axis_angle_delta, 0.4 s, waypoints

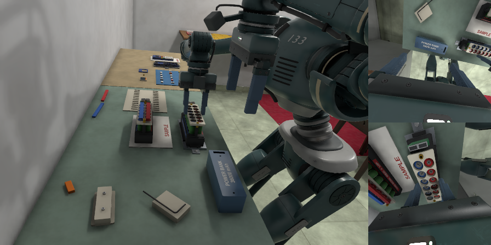R 333 -42 91, 0 20 -98, -100 0 0, 45. L 301 218 251, 0 0 -100, 0 -100 0, 110. Base. Camera 488 665 417, -16 -87 -46, -99 12 11

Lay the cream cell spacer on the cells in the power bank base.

right position: 0.0 0.0 -0.8; rotation: -0.78 0.47 -0.41 0.1; gripper: 3.6
left position: 0.0 0.0 0.0
